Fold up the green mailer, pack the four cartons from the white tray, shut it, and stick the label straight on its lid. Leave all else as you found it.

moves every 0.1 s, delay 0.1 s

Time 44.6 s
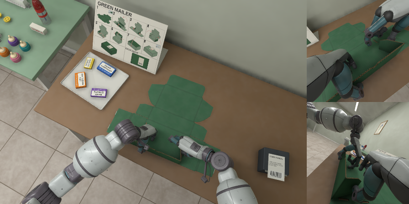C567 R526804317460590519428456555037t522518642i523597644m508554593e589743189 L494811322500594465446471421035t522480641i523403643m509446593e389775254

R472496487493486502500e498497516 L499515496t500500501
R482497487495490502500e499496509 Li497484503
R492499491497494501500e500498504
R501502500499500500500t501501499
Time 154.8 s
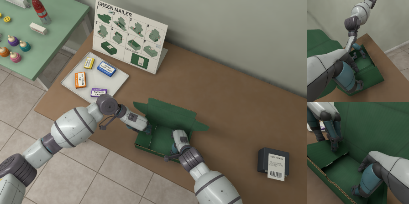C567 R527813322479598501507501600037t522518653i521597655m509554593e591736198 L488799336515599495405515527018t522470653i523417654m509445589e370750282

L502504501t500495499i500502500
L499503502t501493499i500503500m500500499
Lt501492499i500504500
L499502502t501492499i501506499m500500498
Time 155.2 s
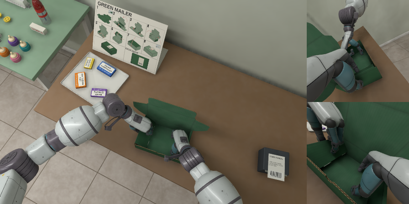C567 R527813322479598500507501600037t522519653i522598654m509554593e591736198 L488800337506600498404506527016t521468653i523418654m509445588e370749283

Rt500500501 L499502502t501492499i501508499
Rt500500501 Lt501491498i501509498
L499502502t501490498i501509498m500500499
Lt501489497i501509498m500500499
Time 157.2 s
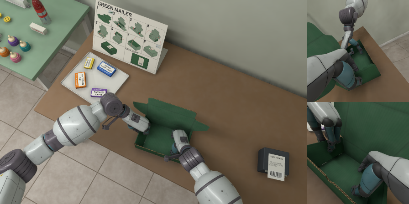C567 R527813322479598501507501600037t522518653i521597655m509554593e591736198 L486800337507600498404508527003t522458652i524424654m509444581e369750282

L499512501497500490500
L501513501497500490500e496509489
Ri500505500 L503515500
Rt501499500 L504517499
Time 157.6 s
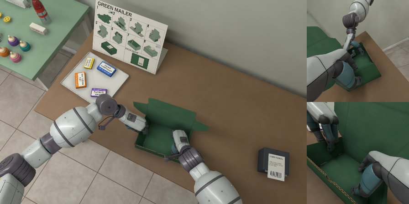C567 R527813322479598501507501600037t522519653i521598655m509554593e591735198 L485801337520598494406521527001t522455651i524424654m509444579e367752279

Ri500504500 L505519499
L506521499
L506521499500500502500
Rt501498500 L506522498500500504500
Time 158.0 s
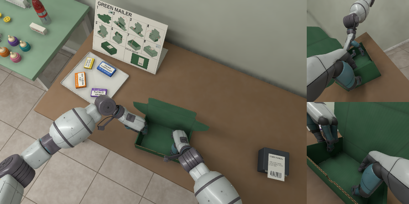C567 R527813322480598501507501600037t522519653i521599654m509554593e591735198 L485802338521598494406521527000t522455650i524428653m509444579e367752278

Ri500503500 L506525498500501505500
Ri501502500 L505526498501501507500
Rt501497501 L504527498501500509500
Rt500500501i500499500 L504527498501500512500
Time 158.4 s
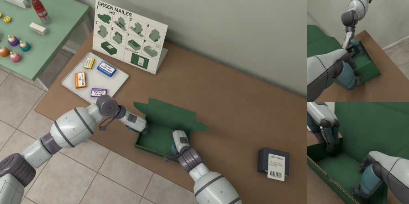C567 R527813322480598501507501600037t522520652i521599654m509554593e591736198 L485803338513599498405513527000t522455651i525432652m509443577e368750281

Rt500504500i501494500m500500498 L505529497502501516500
Rt500507500i501490500m500499496 L506530497503501519500
Rt500508500 L505531497503501520500
Rm500500496 L504531497503501519500
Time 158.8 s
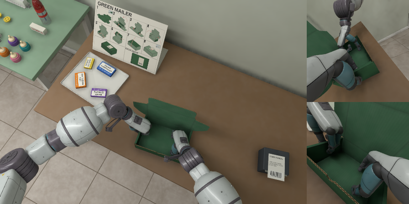C567 R527813322480598500507501600036t522520653i521599654m509554591e591736198 L486805338496600503404495527000t522457651i525434651m509444574e372748285

Rt500506500i501493500m500500496 L503531498503501518500
Rt500503500i500495500m500500496 L501529499502500515500t503475491i502512495
Rt500502500i500497500m500500496 L499524500501500509500
Rt500501500i500498500m500501498
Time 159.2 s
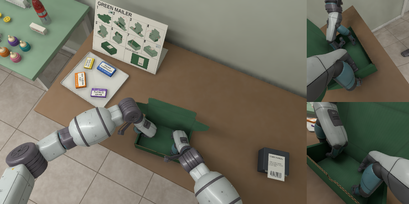C567 R527813322479598500507501600034t522520653i522596654m509554585e591736198 L487811337471595508408470526000t520461652i526439649m509444579e382745290

R500514499i500499500m500501500
Rt499501500i499500500m500500503
Rm500500504 L498512502t503478493i501509497
Ri500501500m500500504 L497508502498500497500t501490498i500504499
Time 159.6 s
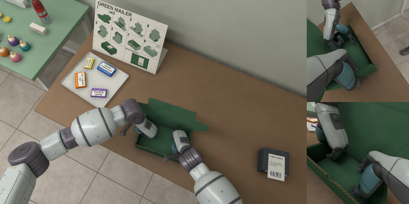C567 R527813322479598500507501600035t522519653i522595654m509554585e591736198 L487810337471595509408469526000t520461652i526438649m509444579e382745289

Rt499500500m500500503 L495503503497500491500t500501500i500500501
Rm500500503 L494499504496500487500i500499500
Rt499500500 L494496504496500486500
L493491504495500486500t500500499i500499499
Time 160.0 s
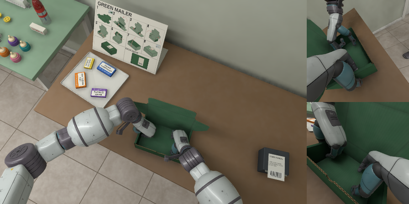C567 R527813322479598500507501600035t523519653i522595654m509554590e591736198 L486810337482598505406482527004t520464653i526437650m509443580e376747287

Rm500500501 L493486504495499486500t500500499i499498500
L495477503496499488500t501503499i499492502m500503499
R502512496 L496468503497499491500t501501500i498487504m500501502
R502494496m500500501 L498464500497500492500i497486504m500504506
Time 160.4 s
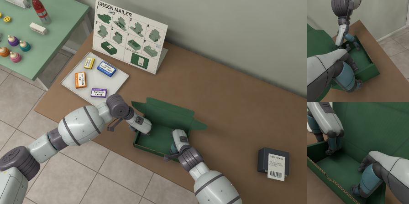C567 R526813323479598501507501600035t525520653i522596654m509554591e591736198 L485801338498600501404498527009t520467652i525432650m509445581e370747285

R502469496498500500500 L498465500497499494500i498489503m500501504
R504446498t498498500i499501500m500500502 L487468503498490495500i499493502m500502505e474491497
R506438497 L472475505499478497500i499495501m500501504
R511447490e519471493 L459484506498471499500t501499500m500501504
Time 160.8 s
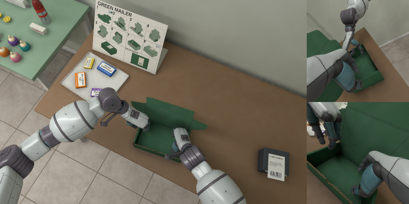C567 R528798322479598500508501600036t521519653i521597654m509554592e596729197 L483786339506600500402506519016t521469653i523418655m509447587e359743284

R517454484500499499500 L457485507498469499500m500500503
R530467474502497496500 L456485511499469499500
R539483463503495495500 L454488513500470499500m499499502
R545493455504495494500 L449492517500472499500
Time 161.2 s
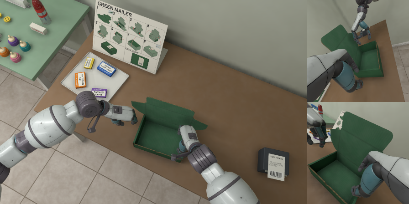C567 R537781315483599502505498600037t521518653i521598654m509554593e605718186 L465779343508600502403508476016t521468653i523416655m509447591e340739275

R545494454504495494500e522470444 L444494521501474500500m500499502
R544493455504494493500e519466444 L440496525501475500500m500499501
R544493456504494493500e515465445 L440497526501476500500
R544494456504495494500e511464444 L441496526500476500500
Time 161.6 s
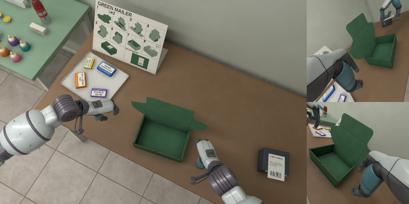C567 R553778300491599508498492600037t521518653i521598654m509554593e612709169 L446775350508600505416510447016t522468653i523416655m509446593e327735268

R544495457504495494500 L442496525500475500500
R531496469503496496500 L442495525501475500500
R514500486 L441496525501475500500
L440497526501475501500
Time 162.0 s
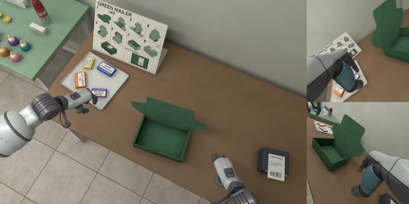C567 R570774283498599514490486598037t521518653i521598654m509554593e615695147 L420772361507599509442512419017t522468653i523416655m509446593e314727258

L440498528500475501500
L442497527500475501500
R500501499 L443496525501475501500
L460497517501482501500
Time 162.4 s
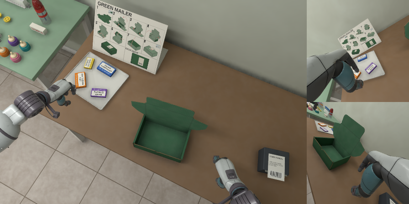C567 R570775284498599514490486599037t521518653i521598654m509554593e615695148 L396769372505599512473513404017t522468653i523416655m509446593e308723254

L481500508
L497503501500498501500
hold
hold
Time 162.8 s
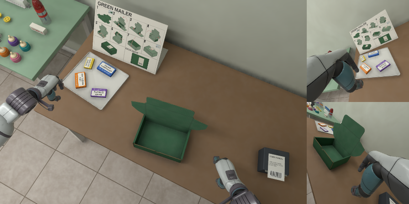C567 R570774284498599514490486599037t521518653i521598654m509554593e615695148 L388768375503599513485513402017t522468653i523416655m509446593e308723253

L500501500
hold
R499500499 L499501498
R499500498
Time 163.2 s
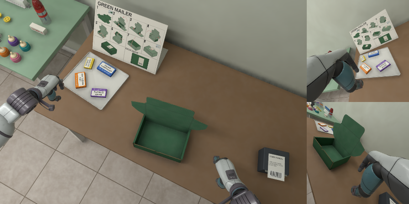C567 R570774284498599514490486599037t521518653i521598654m509554593e615695148 L388768375503599513485514402017t522468653i523416655m509446593e308723253

L500500499
hold
hold
hold
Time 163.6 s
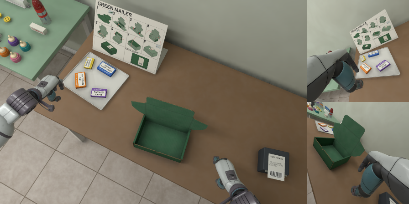C567 R570774283498599514490486599037t521518653i521598654m509554593e615694147 L388768375502599513485514402017t522468653i523416655m509446593e308723253

hold
Rt500497501i501505501m499500505
Rt500487502i503512502m499504524
Rt501481502i505523501m497529550
Rt501474498i506523499m497566553
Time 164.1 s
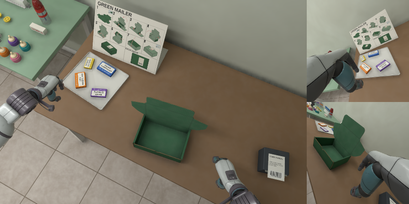C567 R570774283498599514490486599059t521506655i524611656m507559621e615695147 L388768375502599513485513402017t522468653i523416655m509446593e308723253

Rt500480497i506515498m499563534
Ri504509498m501542510
Rt500495499m501520500
Rm500510500
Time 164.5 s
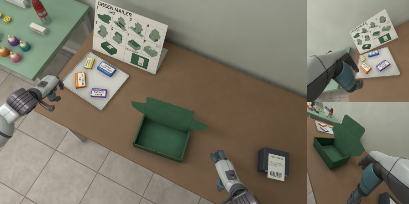C567 R570774283498599513490486599119t521486652i530629654m506624655e615695147 L388768375502599513485513402017t522468653i523416655m509446593e308723253

hold
Lt500505502i500493502m500499505
Lt499519503i501479503m499497523
Lt500532502i504466501m498473551
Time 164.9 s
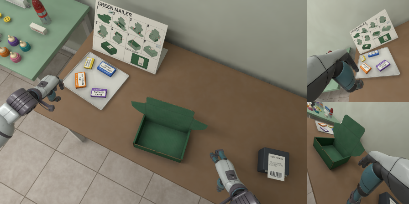C567 R570774283498599513490486599119t522486652i530630654m506630655e615695147 L388768375502599513485513402028t521474655i523407657m508446601e308723253

Lt501535499i504469498m496434554
Lt501528496i506476496m499436535
Lm500458510
Lm501479500
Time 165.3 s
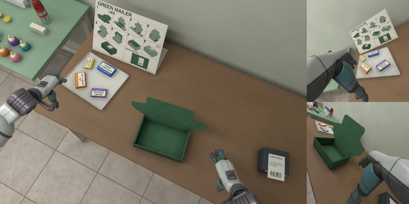C567 R570774283498599513490486599119t522486652i530630654m506630655e615695147 L388768375502599513485513402114t522511653i529374655m506380655e308723253

hold
B501500500
B509500500
B524500500
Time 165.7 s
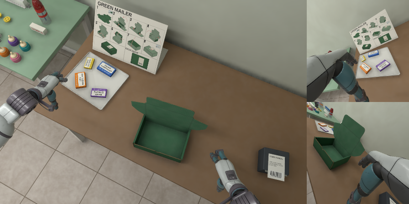C567 R570774283498599514490486599119t522486652i530629654m506630655e616695148 L389768375503599513485514402119t522514652i530373654m506370655e308723254

B540500500
R503504506499500500500 B552500500
B556500500
B552500500
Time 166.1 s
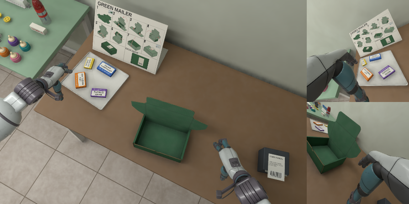C567 R576774298498599514490486599119t522486652i530629654m506630655e620695160 L394768390503599513485514402119t522514652i530373654m506370655e313723265

L499499498 B539500500
B521500500
hold
hold
